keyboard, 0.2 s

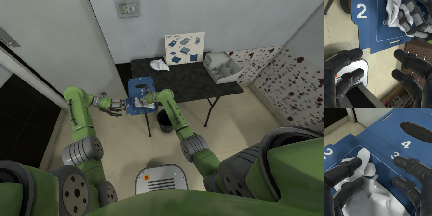R -138 638 522, -65 61 46, 59 1 81, 46, tips 18 -31 146, 18 31 146, -18 31 146, -18 -31 146. L -259 601 389, 67 73 13, 72 -68 14, 46, tips 18 31 147, 18 -31 147, -18 -30 147, -18 31 147. Base. Head -7 56. Camera 1419, 0 83 56, 100 0 0

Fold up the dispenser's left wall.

L> d3 f27 w1
